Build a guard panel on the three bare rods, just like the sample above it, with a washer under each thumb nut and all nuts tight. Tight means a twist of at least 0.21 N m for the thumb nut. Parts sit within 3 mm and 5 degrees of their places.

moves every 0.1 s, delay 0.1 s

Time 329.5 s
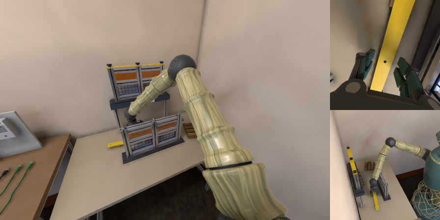C530 R437661415501600500526499403061e515521371 E469530

Re499501500
hold
R499499500500500500466
hold
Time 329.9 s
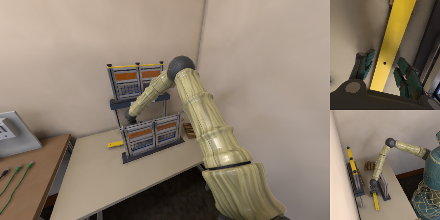C530 R437662415501600500526500403061e514522372 E469530

hold
hold
hold
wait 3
R501488499
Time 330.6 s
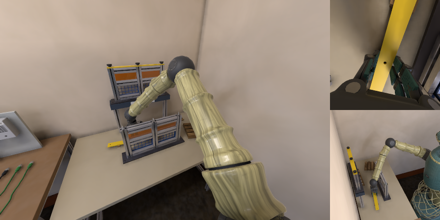C530 R437662415501600500526500403038e514522372 E469530

R503475499
R510460499500499500500e521476491
R518452498500498500500e529471488
R521449497500497500500e533470487
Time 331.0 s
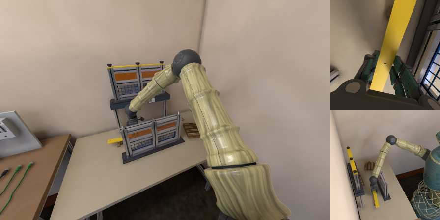C530 R439652415501600500527500404038e519516369 E469530

R522449498499497500500e534472486
R523448498499497500500e535474485
R525448498500497500500e537475484
R527450498500498499500e537477484
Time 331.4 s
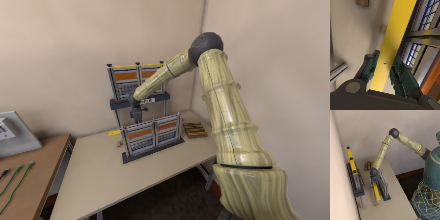C530 R449630414500600500531500405038e534503363 E469530

R529451497500498499500e538480483
R531453498500497500500e539482482
R534455497499497500500e540484481
R535458497499497499500
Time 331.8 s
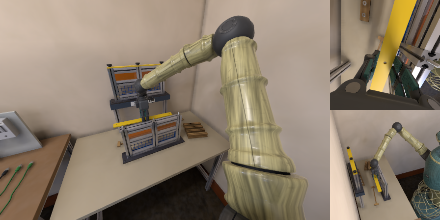C530 R461609413500600500535501406038e550494354 E469530

R533463497500498499500
R526472498500498499500
R518481498
R508491499
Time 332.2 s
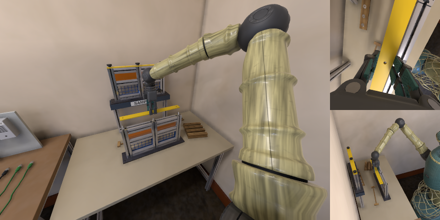C530 R476593411500600500539500408038e566490347 E469530

R502497500500500500500
hold
hold
R500500489
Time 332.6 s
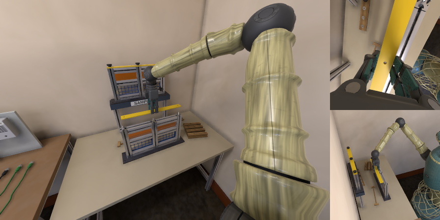C530 R477592411500600500539500408038e569490346 E469530

R501501478500500499500e502492491
R501501471e502490488
R500502470e502491489
R500505480
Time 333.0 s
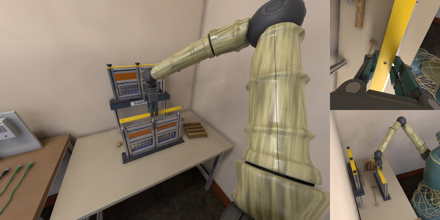C530 R477593402501600500539500408038e570487343 E469530

R500507491
R500505498
hold
hold
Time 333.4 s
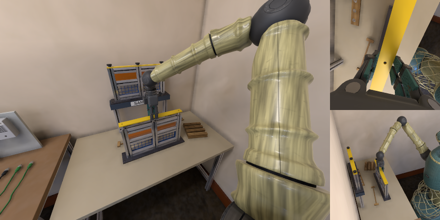C530 R477595398501600500539500408038e570486341 E469530

R500498499
hold
R500502499
R500504499
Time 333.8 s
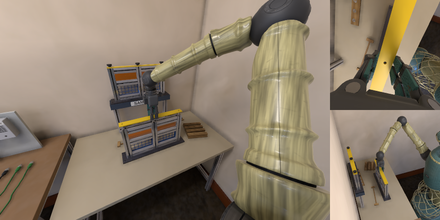C530 R477595398501600500539500408038e570486341 E469530

R500506499
R500507500
R500508500
R500509500
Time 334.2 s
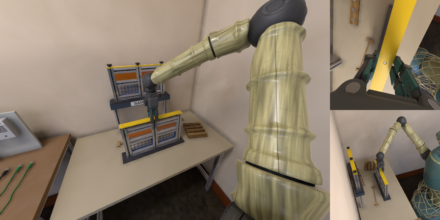C530 R478598398501600500539500408038e570487342 E469530

R500509499
R499507499
R499504500
hold
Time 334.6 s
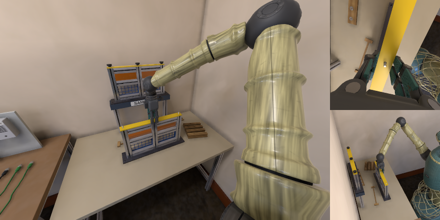C530 R477602398501600500539500408038e569488344 E469530

hold
R500500499500500499516
hold
hold
R500500500500500500500
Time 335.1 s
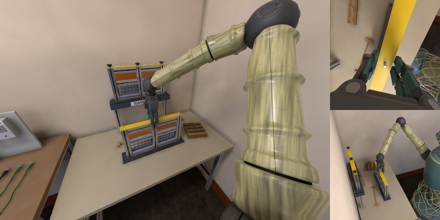C530 R477603398501600500539499408051e568488344 E469530

R500498500
R500488500
R500476502500501500497
R500470514500505501500e502494493
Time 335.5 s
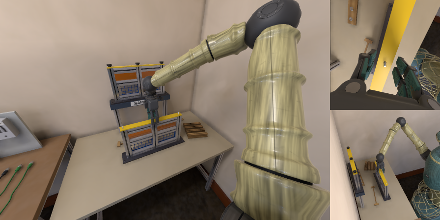C530 R478601398501600500539499408054e569488343 E469530

R500472528501509501493
R500487541501514501500
R500505547501517502497
R500522545501518503500e482513518
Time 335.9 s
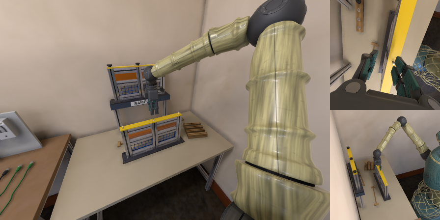C530 R478590409500600501526501403047e568487343 E469530

R500533540501517503500e480514519
R500540534502517502500e481517521
R500545531502517502496e482519522
R500547530501516503500e482521522
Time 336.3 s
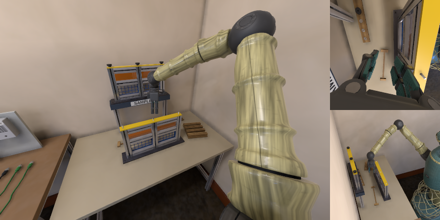C530 R479600425497600501503501400044e560493352 E469530

R500547529501516503497
R500547529502516503500
R500547529501516503500
R500546529501516503500
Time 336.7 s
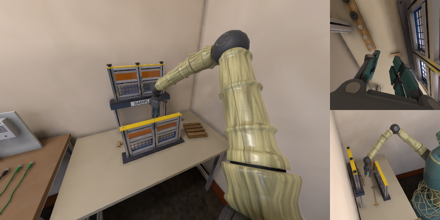C530 R479623440493600504476502403037e553504362 E469530

R500546529501516503496e492535523
R500544528501516503500e494536522
R501541525501515503500e491532518
R500532519501511503500e491524513
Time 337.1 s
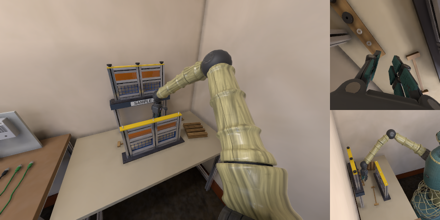C530 R479640451491599505456501410033e549518372 E469530

R499521513501507502500
R499509506501504501500
R499503500501501500503
R499500499500500500503
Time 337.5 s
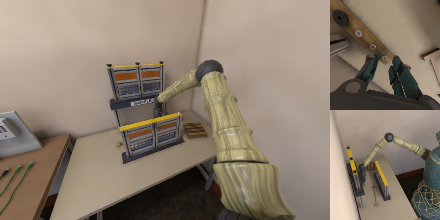C530 R480653459489599507443499418033e546526376 E469530

R500499499500500500503
R500500500500500500496
hold
hold
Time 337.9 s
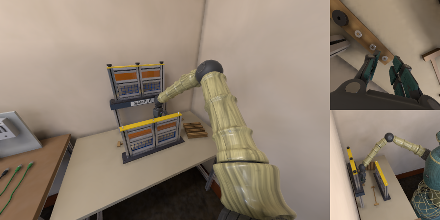C530 R480653459489599507443499418033e546526376 E469530

R500499499
hold
hold
hold
R497509501501500500500
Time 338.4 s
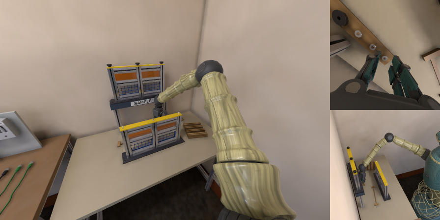C530 R480653459489599507443499418032e546526376 E469530

R495518502
R496521502
R498516501
R499508500
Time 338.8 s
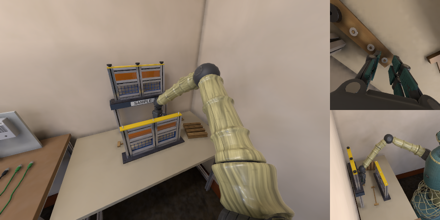C530 R479659460489599508443500418032e544530378 E469530

hold
hold
R500499500500500500475
R499499500
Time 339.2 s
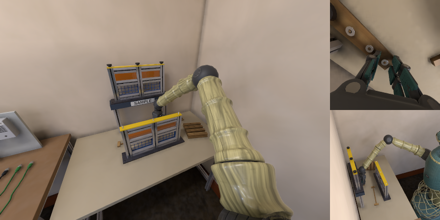C530 R478661460489599508443500418032e544532379 E469530

R500499499
R500500499
hold
hold
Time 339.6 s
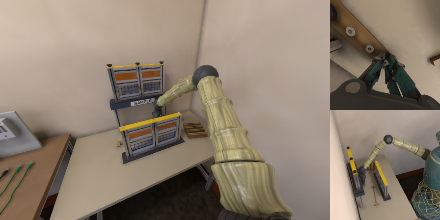C530 R478661460489599508443500418012e544532379 E469530

hold
R502487498
R505475495501501500500e506480491
R511463488500504500500e511469485
R516456482500506499500e517462480
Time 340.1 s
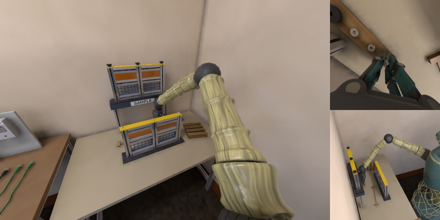C530 R479656459488599509442500418012e545528377 E469530

R519453480499507499500e520460477
R519453478499508500500e520461475
R521453478499508500500e521462473
R522453478499508499500
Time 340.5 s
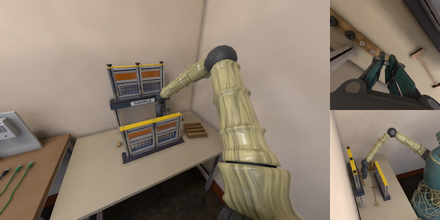C530 R486639452489599510435501424012e553511367 E469530

R521453479499508499500
R520454479499508499500e531476474
R520453479499508500500e534478472
R521453479499508500500
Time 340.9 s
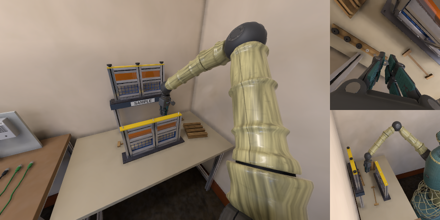C530 R496617442491599511426501433012e565497354 E469530

R521454478499508499500
R521456476499508499500
R526463472499509499500
R532474468499510500500e522477460
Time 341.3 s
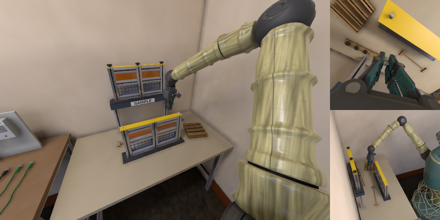C530 R505597432492599512418500443012e576486339 E469530

R534489466500509500500
R532500466500508499500
R525507473499506499500
R516508483499504500500
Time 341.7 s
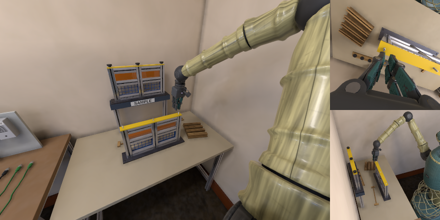C530 R519591417493599514411500454012e585478323 E469530

R508505492
R502502497500501499500
hold
hold
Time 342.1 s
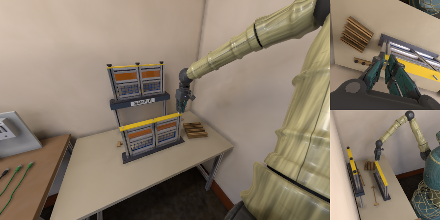C530 R523593412494599513410500457012e588477319 E469530

R497501506
R495504511
R495507509
R497507504
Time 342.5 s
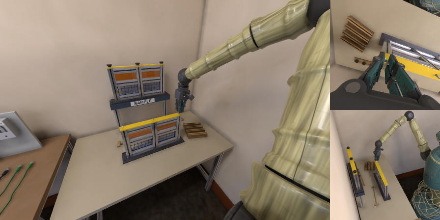C530 R522594415495599513409501458012e586478321 E469530

R498503500
hold
hold
hold
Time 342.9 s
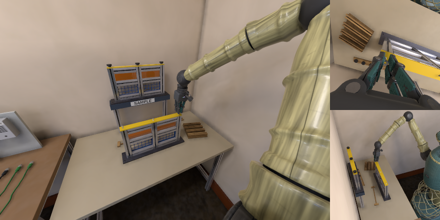C530 R521596416494599513409501458012e585479323 E469530

R501502499
R501504499
R501505499e498500501
R501506499e497500502
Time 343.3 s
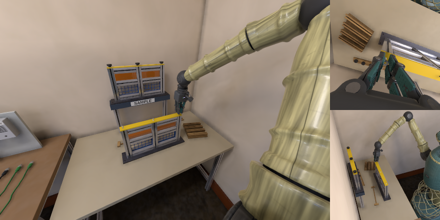C530 R522596416494599513409501458012e585479323 E469530

R500507499e498501503
R500508500e498502504
R500506500e498501503
Re500500501
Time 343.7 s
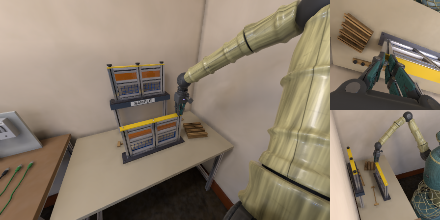C530 R522600416494599513409501458012e584479325 E469530

hold
hold
R500500499499500500516
hold
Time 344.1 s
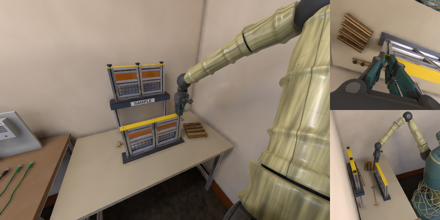C530 R522600416494599513409500458013e584479325 E469530

R500500500500500500500
hold
R500495500
R500484500
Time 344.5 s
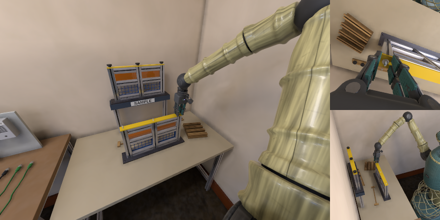C530 R522600416494599513409500458028e585479325 E469530

R508478506
R522481516501500500500e515504495
R532493526501500501504e518511502
R534506533501500501500e517517512
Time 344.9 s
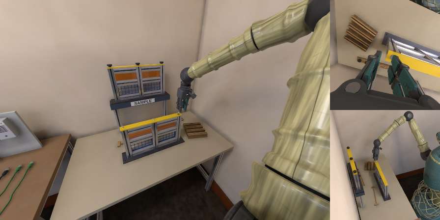C530 R529592420494599514409500458028e589480323 E469530

R523517535e508519521
R505528534502500500500e495519530
R487535529e482517533
R474537524502500500500e473515534
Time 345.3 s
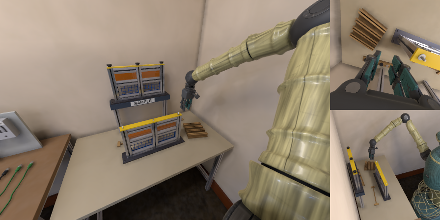C530 R536599433493599515409500458032e592488331 E469530

R468536520e470514532
R466535518502500501503e468514531
R465536517502500501503
R464536517502500501496
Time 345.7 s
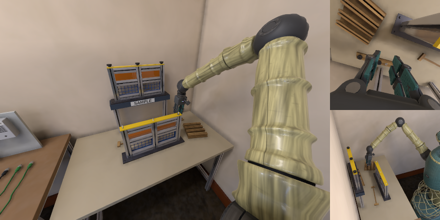C530 R523617444492598516409500458035e581495346 E469530

R463536517502500501500
R464536518
R464536518502500501500
R465537518e465524524
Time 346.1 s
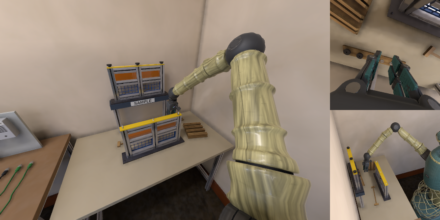C530 R508633453492598517409500458031e567504359 E469530

R466536516502499501500e465525522
R467533515e469525520
R473527513502500501504
R479520510
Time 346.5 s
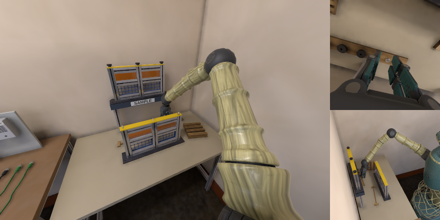C530 R495649461491598519410500457031e553516370 E469530

R487512505
R493504500501500501497
R497499499
hold
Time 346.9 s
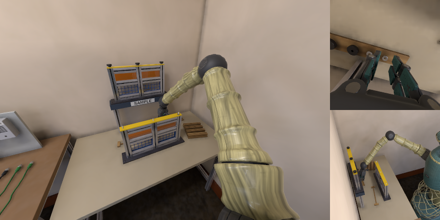C530 R491653463490598520409500458032e547521373 E469530

hold
R500500500
hold
hold
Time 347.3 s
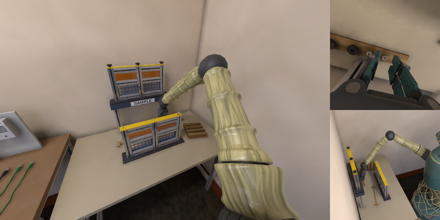C530 R491653463490597520409500458032e548521373 E469530

hold
R498509502
R497517504500500499500
R497520504
R498515503
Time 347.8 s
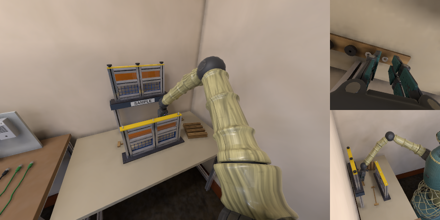C530 R490656464490597520409500458032e546524375 E469530

R499508501
hold
hold
R499499499500500500475
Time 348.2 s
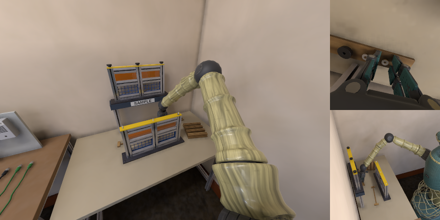C530 R489661465491598520409500458032e545527376 E469530

hold
hold
R501500500
hold
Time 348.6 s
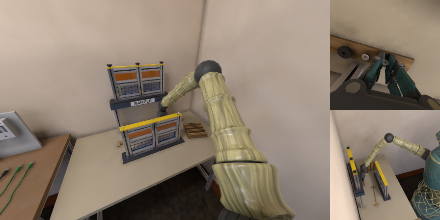C530 R489661465491598520409500458013e545527376 E469530

hold
hold
R501489496
R502477492e503480490
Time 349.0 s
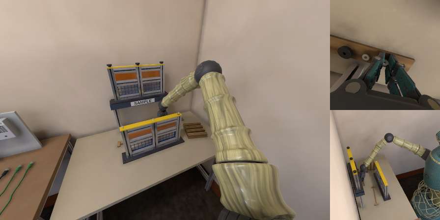C530 R490661465491598520409500458013e545527376 E469530

R502465483
R501459474
R502456470
R503456469e512461473
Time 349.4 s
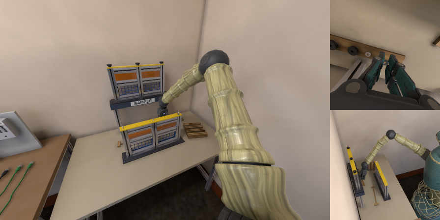C530 R490651460491597520409500458013e548515370 E469530

R503456469e511462471
R502456469
R502456469
R503456469
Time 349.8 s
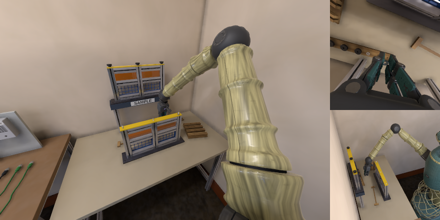C530 R491631446491597521409500458013e553498357 E469530

R503457469500500500500e514470468
R502456470e513471466
R502456469e515474466
R502457469e516476467
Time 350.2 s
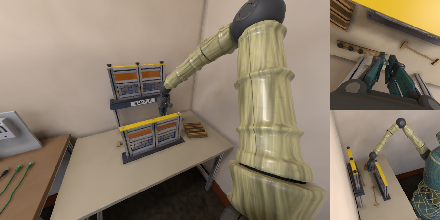C530 R492610431490597521409500458013e559484342 E469530

R500459466e514477466
R496464463e519483470
R488474458e517489476
R482485455e505488478
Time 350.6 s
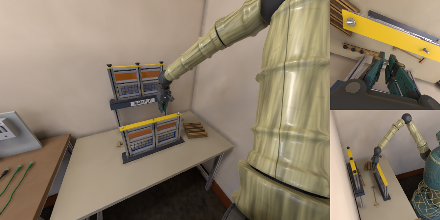C530 R492595419491597521409500458013e566474327 E469530

R478498457e490487481
R475507461e482488486
R480510471
R487507482e495499500
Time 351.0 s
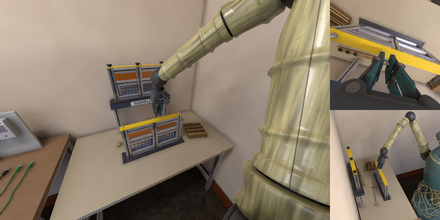C530 R484590401491597521409501458013e563469319 E469530

R494504491e503502504
hold
R498500499
hold
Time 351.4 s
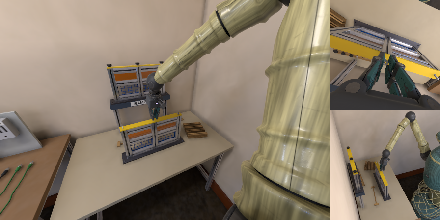C530 R479593394491597521409500458013e562468319 E469530

hold
hold
R498502506
R497505511
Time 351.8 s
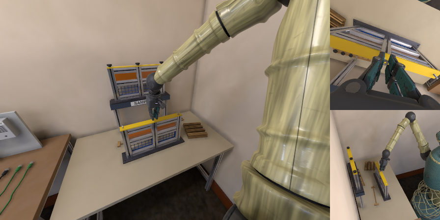C530 R479593394491597521409500458013e561468319 E469530

R497507509
R499506504
R500503500
hold
